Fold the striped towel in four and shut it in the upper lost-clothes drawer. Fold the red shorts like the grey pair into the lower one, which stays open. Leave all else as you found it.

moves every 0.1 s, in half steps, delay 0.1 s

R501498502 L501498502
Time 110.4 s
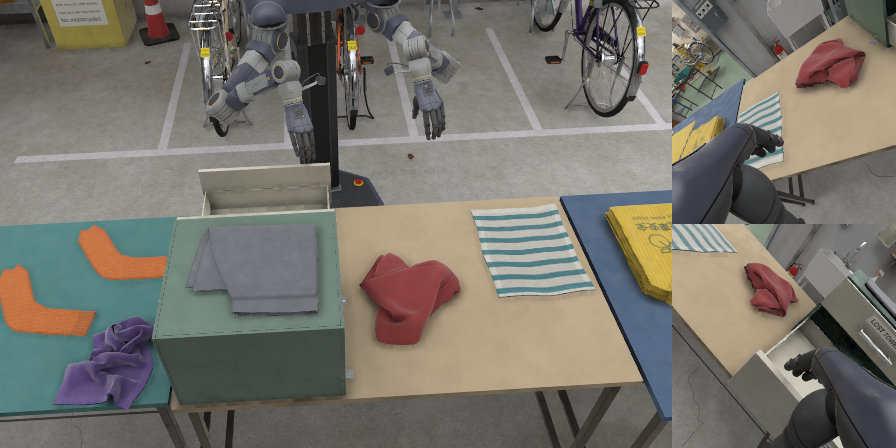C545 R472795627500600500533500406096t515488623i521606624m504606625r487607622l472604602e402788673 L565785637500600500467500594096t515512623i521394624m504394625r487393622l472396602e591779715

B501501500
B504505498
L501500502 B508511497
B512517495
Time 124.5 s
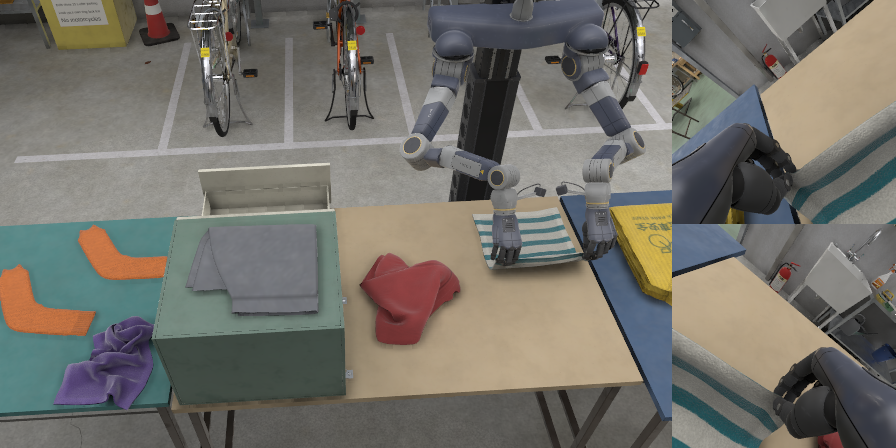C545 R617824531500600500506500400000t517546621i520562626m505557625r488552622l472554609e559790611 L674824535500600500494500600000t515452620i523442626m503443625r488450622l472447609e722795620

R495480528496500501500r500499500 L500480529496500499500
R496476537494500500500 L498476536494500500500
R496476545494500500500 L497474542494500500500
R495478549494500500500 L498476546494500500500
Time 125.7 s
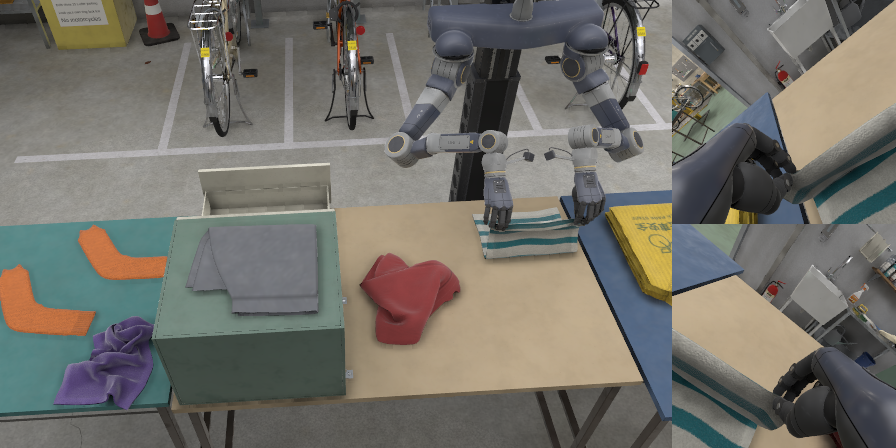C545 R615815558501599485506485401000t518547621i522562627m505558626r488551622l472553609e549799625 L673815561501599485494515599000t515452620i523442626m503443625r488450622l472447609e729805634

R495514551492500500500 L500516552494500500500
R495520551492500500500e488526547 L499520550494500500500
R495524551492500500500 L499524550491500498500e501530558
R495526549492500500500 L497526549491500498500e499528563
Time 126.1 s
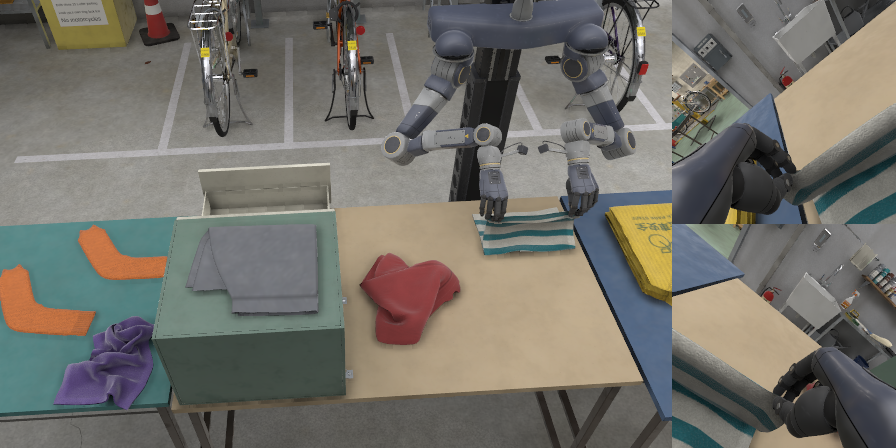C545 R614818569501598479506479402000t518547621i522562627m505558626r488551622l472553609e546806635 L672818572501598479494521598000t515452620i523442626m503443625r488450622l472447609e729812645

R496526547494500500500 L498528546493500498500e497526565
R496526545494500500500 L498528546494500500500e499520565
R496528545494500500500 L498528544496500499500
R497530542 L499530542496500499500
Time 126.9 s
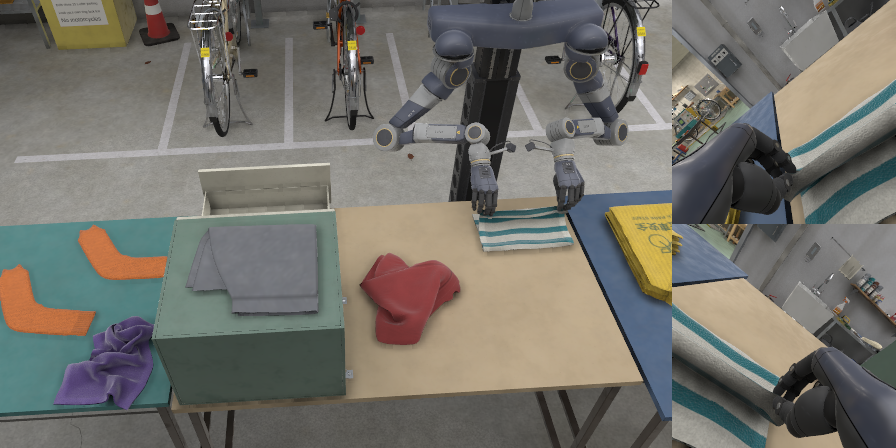C545 R613830586502595470506470405000t518547621i522562627m505558626r488551622l472553609e541810657 L671830590502595470495530595000t515452620i523442626m503443625r488450622l472447609e733817667

R498508509 L502508508
R499502504
hold
L501500502500500500500
R499500502 L501502504
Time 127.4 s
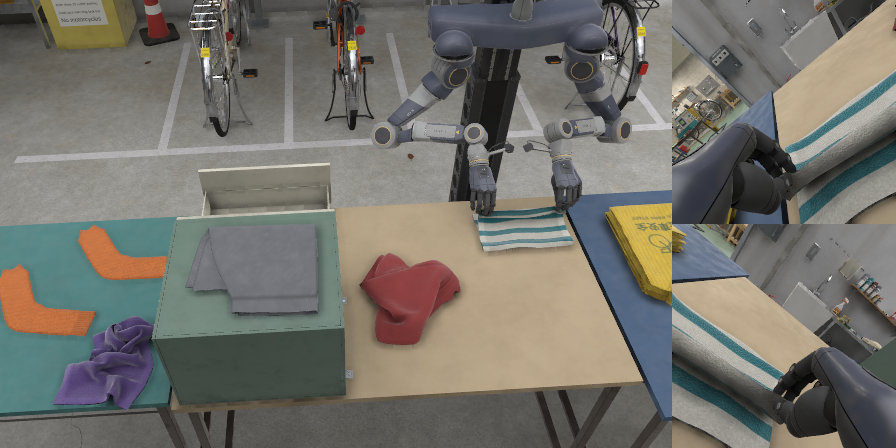C545 R613832588502595469506469405000t518547621i522562627m505558626r488551622l472553609e539810658 L671832592502595469495531595000t515452620i523442626m503443625r488450622l472447609e735816668

R499506504 L502508508
R498512509498500501500 L501514512498500501500
R497520511496502501500 L500520516
R497524513496502501500 L501524518498500499500
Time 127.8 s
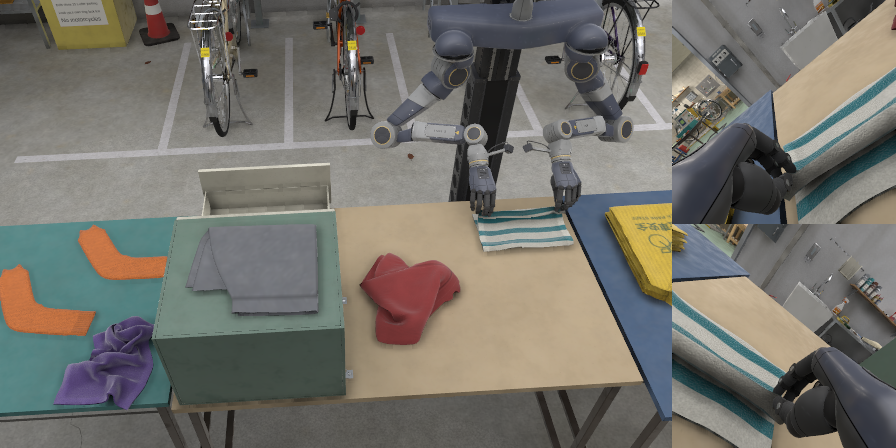C545 R613833589502595469506469405000t518547621i522562627m505558626r488551622l472553609e538809659 L671833593502595469494531595000t515452620i523442626m503443625r488450622l472447609e736815669

R498524515496500501500 L501526518496500499500
R498522515 L501526518
R499520513498500499500 L502522516498500499500m502514494
R498514509 L501514512
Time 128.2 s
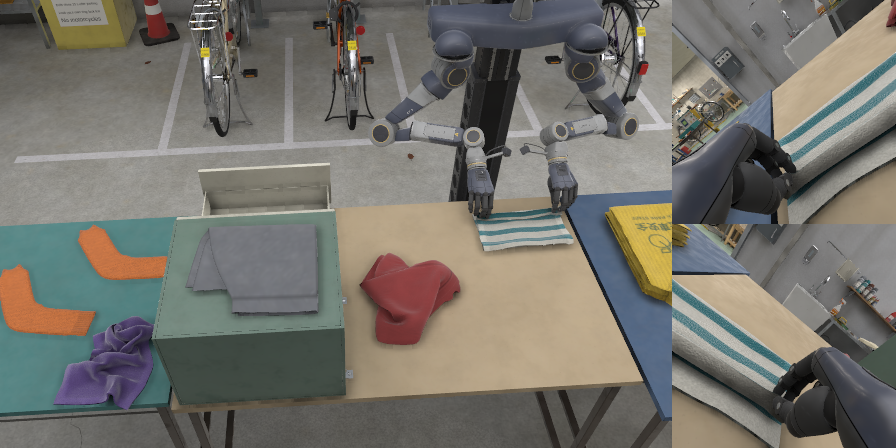C545 R613838592501594467506467406000t518547621i522562627m505558626r488551622l472553609e537808661 L671838596502594467494533594000t515452620i523442626m503443625r488450622l472447609e740812670

R497508505
L501504504
hold
hold
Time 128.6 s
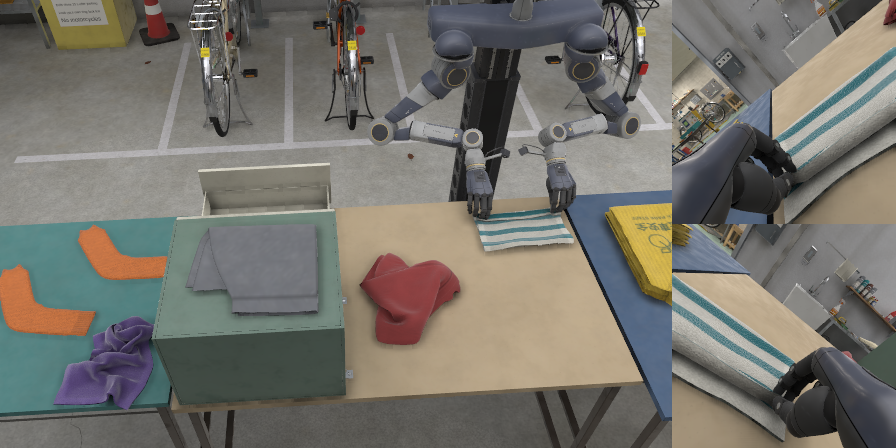C545 R613840593502594466505466406000t518547621i522562627m505558626r488551622l472553609e536807661 L671840598502594466494534594000t516452620i523442626m505443625r488450622l472447609e741812670

Rt503531480m499487493 L502502499t505470482i496524489
R500498500t501519490i498478492m499491496r500503500l500503500 Lt503482491i497517493m499509496r500497500l500497500
R499498498t498495501i499494497m499502499r499511500l500508500 L502500499t500506501i497501498m499497499r500492500l500492500
R499498498t497487503i499497498r500509500l500507500 L501498498t500513504i497499500m499498500r500492500
R500498500t497476503i499507498m500511499r500515500l501510500 L502498499t500524504i498490500m500488500r500488500l500487500
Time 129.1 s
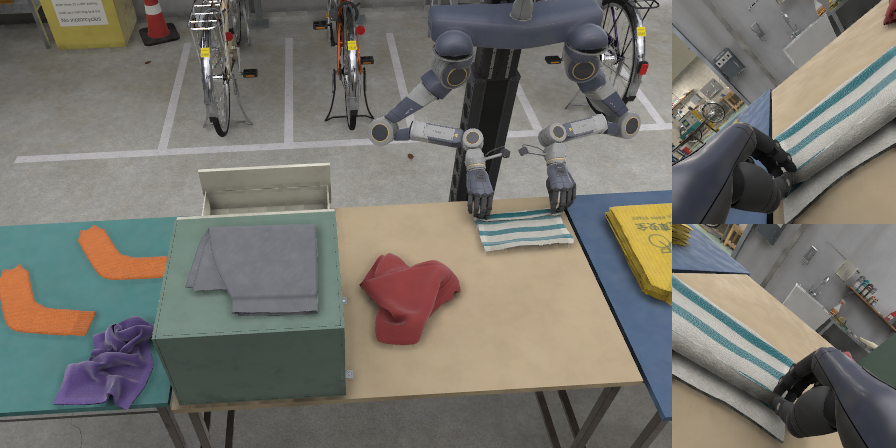C545 R613840593502594466505466406000t518546621i522562627m504558626r488554622l472556609e536807661 L671840598502594466494534594000t515453621i524441626m504442626r488447622l472444609e741812670

R500496500t497483503i500502499m500504500r500504500l500505500 L502498501t500517503i499496500m500495500r500494500l500494500
R501492502t499485501i500510500m500510500r500509500l500509500 L501494502t499517501i500490500m500490500r500490500l500491500
R501490504t500495500m500505500l500509500 L499492502t500506500i500495500m500495500r500492500l501493500
L499494502
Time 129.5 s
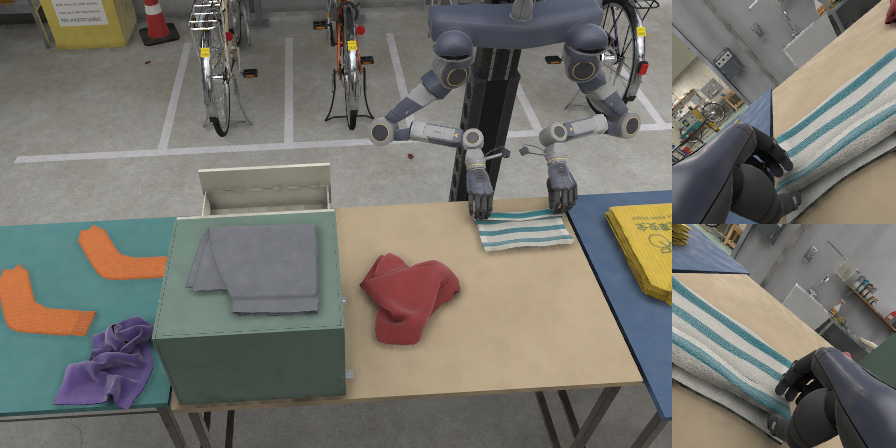C545 R613839592502594466505466406025t514526624i521565625m504566625r487565622l472565609e536807661 L671839597502594466494534594025t515474625i521434626m504434625r488436622l472434609e741812670

Lt500499500
Ll500499500
hold
R500498500 L500498500
R500496500502500501500 L500496500502500501500
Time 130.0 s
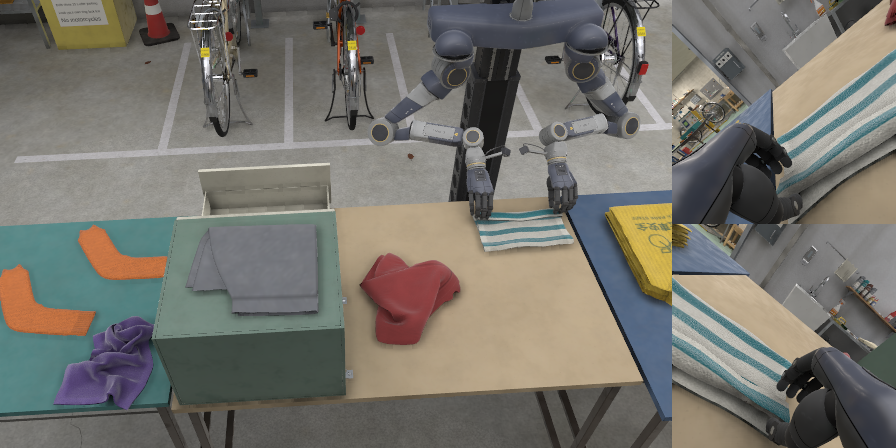C545 R613838592502594466505466406033t515523624i521571625m504570625r488570622l473573609e536807661 L671839597502594466495534594032t515477625i521430626m504430625r488430622l473428609e741812670

R501492498507500502500 L498492499507500502500
R503488495511500501500 L498488494511500501500
R502486493513500501500 L500486492513500501500
R502488491515500500500 L499486490516500500500
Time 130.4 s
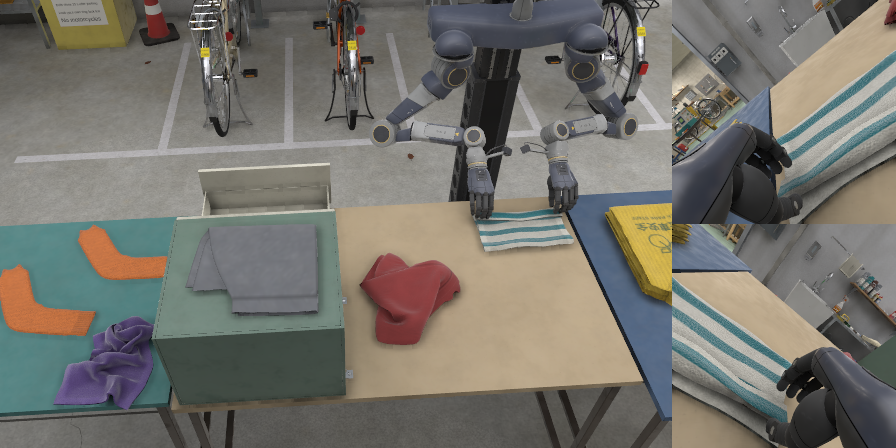C545 R613837592501596471506471405033t515523624i521571625m504570625r488570622l473573609e538809660 L671837596501596471494529595032t515477625i521430626m504430625r488430622l473428609e739813670

R504490491519500501500t500502500i500498500m500498500r500499500l500499500 L497490488519500501500t500498500i500502500m500502500r500501500l500501500
R504494486519500501500t501509499i500497500 L498494486519500501500
R504498484519500501500t500503500i500499500m500497500r500497500l500497500 L500498484517500502500t500497500i500503500m500503500r500503500l500503500
R503500481519500501500t501506499i500498500 L499500482517500502500t500492498i500505499m500502499e453522486
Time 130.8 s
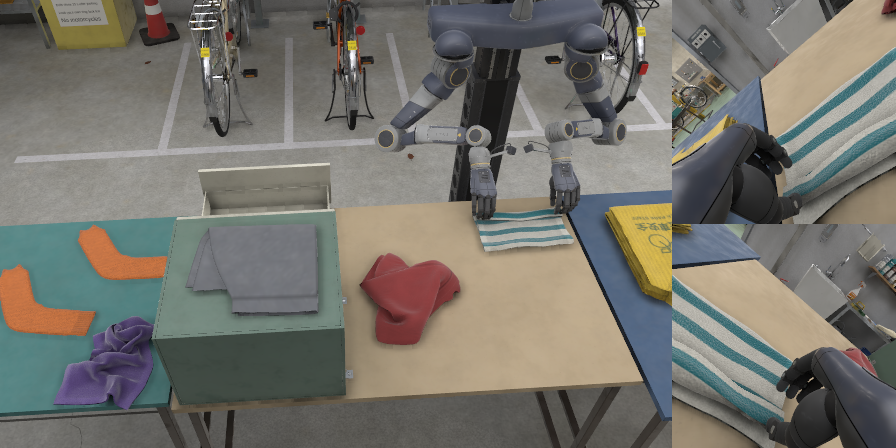C545 R614835589501599484506484402029t515525624i521569625m504569625r488570622l473572609e543813656 L670835594501599484494516599029t515475625i521431626m504431625r488430622l473428609e730819668

R503502481517500502500t502517495i500491498m500495499r500496500l500496500 L500502479519500501500t500497500i500503500m500503500r500504500l500504500
R503504481517500502500t500501500i500497500m500497500 L500504479519500501500t500492498i500505499m500502499
R503506481517500502500t500501500m500499500l500497500 L499506482517500502500t500500501i500501500m500502500
R504510486517500502500t500509497i500495499m500496499r500499500 L500510485515500502500t500495499i500504499l500501500
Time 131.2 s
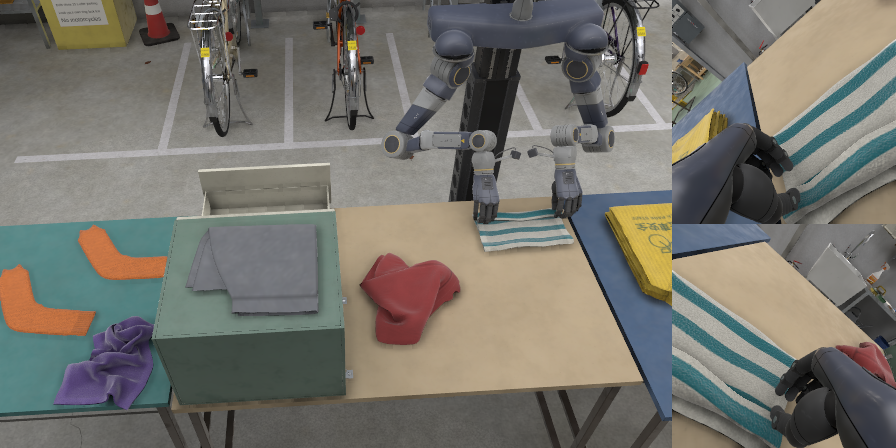C545 R614836585500600498506498400011t516538621i521563624m504565624r488566622l473568609e549814649 L670836590500600499494501600020t515470624i521435625m504434625r488434622l472432609e722822662

R504512491515500502500t500499500i500500501m500499500 L501512489515500502500t501489497i500507498m500503499
R503514495511500501500t501511497i500493498m500496499 L500514494511500501500t500502500i500499500m500501500
R501514498508500500500t499489503i500503501m500502501 L499514498506500500500
R501508502t499491503 L499508502
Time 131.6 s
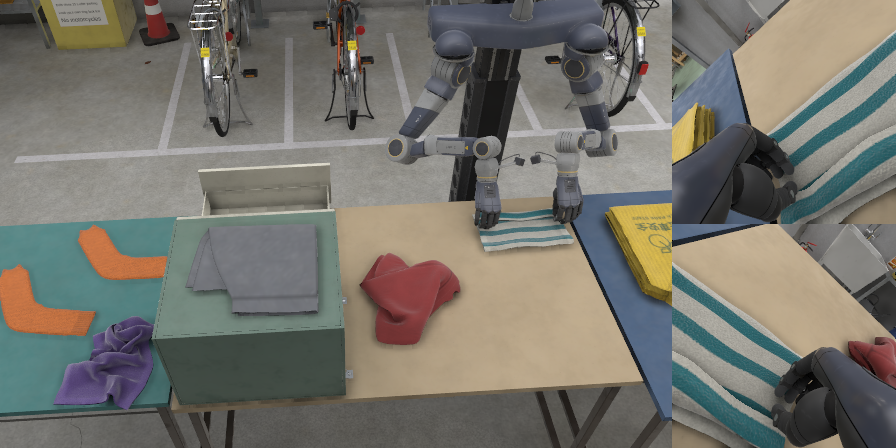C545 R615839583499600510506510401009t516538621i521562625m504563624r488565622l473567609e551813643 L670839588499600510495490599008t516462622i521441624m504436624r488435622l472433609e722821656

Rm500502501
hold
hold
R500500500
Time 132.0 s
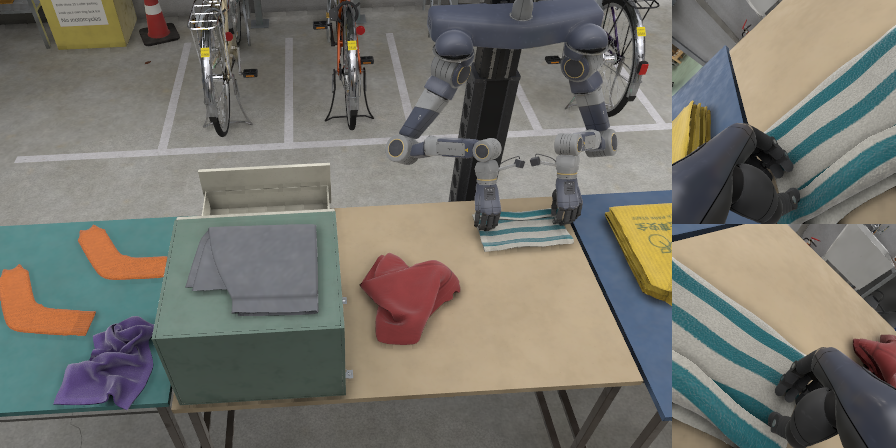C545 R615840583499599511506512401020t515530624i521564625m504564625r488565622l473567609e552814643 L670840588499599511495489599019t515470624i521436625m504436625r488435622l472433609e721821656

R500502500 L501502502
R501504502 L501504502
R501506502 L501506502
R501506502 L500506500
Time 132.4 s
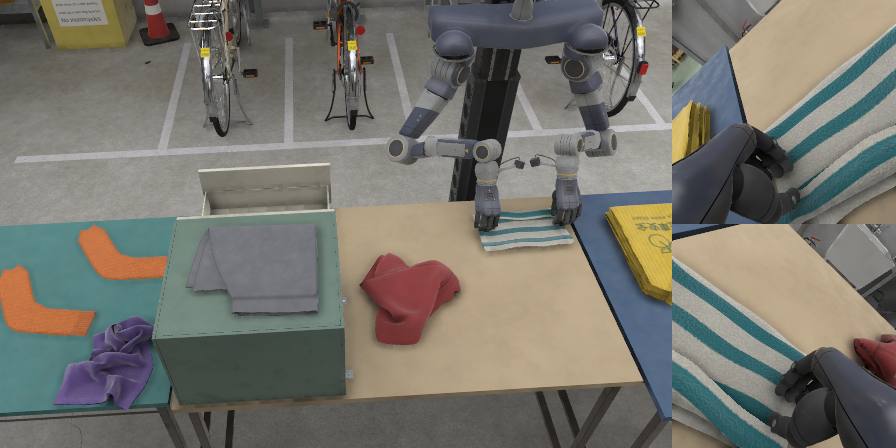C545 R615841583499599511506512401020t515530624i521564625m504564625r488565622l473567609e552814644 L670841588499599511495489599019t515470624i521436625m504436625r488435622l472433609e721821656

R501504502 L500504500
L501502502
Lm500500501
hold
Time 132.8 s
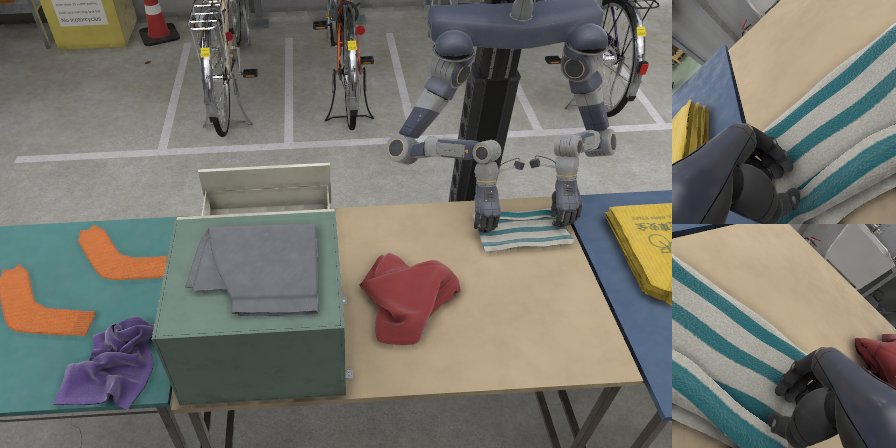C545 R615842583499599511506511401020t515530624i521564625m504564625r488565622l473567609e552814644 L670842587499599511495489599019t515470624i521436625m504436625r488435622l472433609e721821657

hold
Lt500501501
Ri500501501 Li500499501m500499500
R501502502m501500501
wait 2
Ri501501500m500501500
hold
Rt500498500i501504500m500504500r500502500l500502500 Lt500503500i500497500m499497500r500498500l500498500
R499500502498500501500i500504500 Li500496500
R499500504t500496500i500506500m500506500r500504500l500504500 L501500504498500501500t500505499i499495499m499496500r500498500l500497500
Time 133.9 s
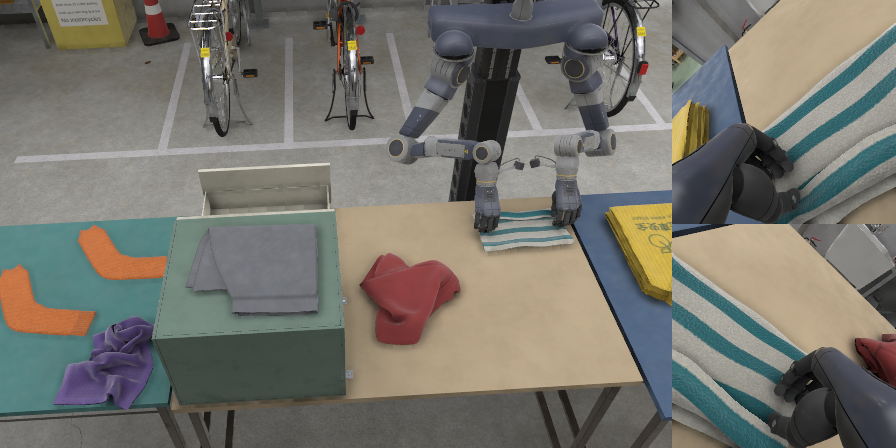C545 R615842583499599511506511401021t515529624i522565625m504565625r488566622l472567609e552814645 L670842588499599511495489599021t515471625i521435626m504435625r488434622l472432609e721821657

R499500504498500499500i500506500m499506500 Lt500506500i499494500m500495501r500497500l500497500
R501500502496502499500t500496500i500507500m499507500r500504500l500504500 L499500504496500499500t500507500i500494500m500494501r500497500l500497500
R501502502t500496500i499507500m499507500r500503500l500504500 Lt500507500i500493500m500493500r500496500l500496500
R501502504498500501500t500495500i499507500m500507500r500504500l500505500 L501502502t500508500i500492500m500491500r500495500l500496500
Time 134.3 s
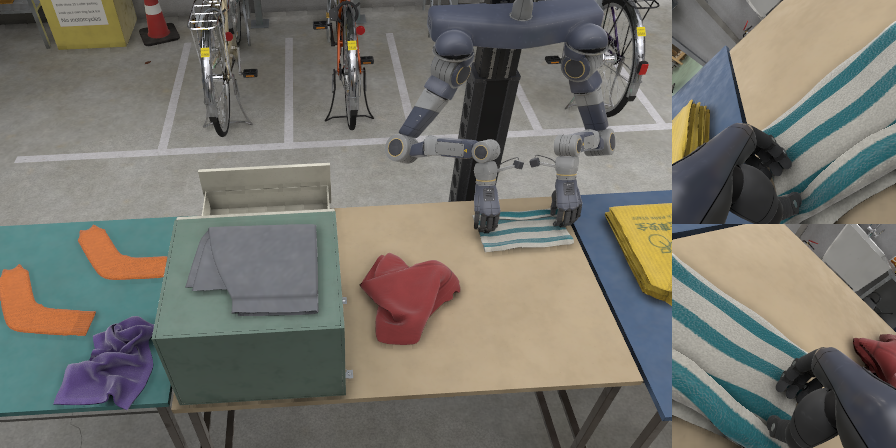C545 R615842583499600509505509401030t515525624i521570625m504570625r488569622l472571609e551815646 L670842588499600509495491599030t515476624i520431625m503431625r488431622l472429609e721822659

R499500504i500507501m500507501r500503500 L501502502498500501500t500507500i500493500m501492500l500496500
R499500502498500501500t500495500i500508500m500507501r500505500l500505500 Lt500508500i500492500m501491500r500495500l500495500
R499502502i500506500m500506501l500503500 L499500504498500499500i501494500
R499502504498500499500t500495500i500507500m500506501r500505500l500504500 Lt500507499i501493500m500492500r500496500l500495500
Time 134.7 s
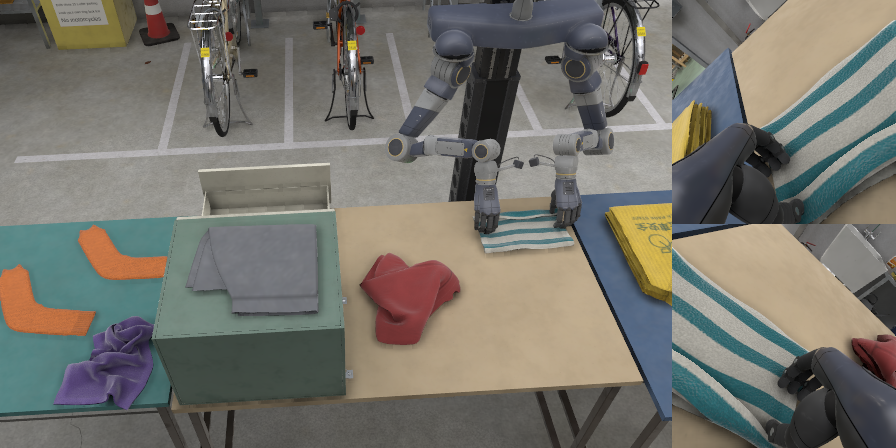C545 R615842584499600507505507400043t515520624i521578625m504578625r488575622l472577609e551815647 L670842588499600508495492600047t515485624i521422625m504422625r488425622l472423609e720822660

Rr500503500l500503500 L501500504498500501500m500495501l500497500
Rt501495500i500506500m501506500r500504500l500504500 Lt500502500i500495500m500494501r500496500l500496500
R501502502l500503500 Lt500497501i500498501m500497501r500499500l501500500
R501502502500500500500t500495500i500506500m501506500r500504500l500504500 L499502502t501492500i500502500m500499500r500501500l500502500
